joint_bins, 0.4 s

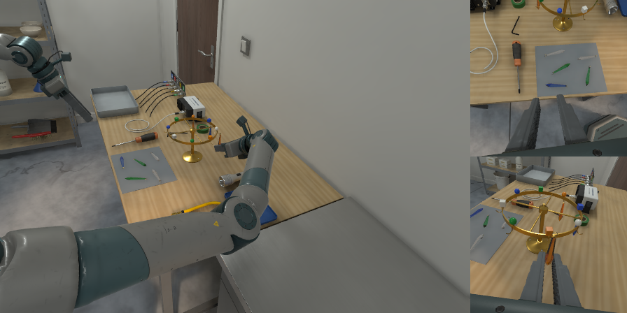R joints 67 15 -58 51 -75 60 -62, 818 34 120, 15 82 -55, 98 -18 1, 13. L joints -15 103 12 130 -93 52 30, 510 404 203, 43 -21 -88, -30 -95 8, 30. Torso joints 756. Base. Camera 139 -559 726, 65 49 -58, 65 -75 10

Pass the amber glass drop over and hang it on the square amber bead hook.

128 128 128 127 128 128 127 23 128 128 128 128 128 128 128 59 128 128 128 128
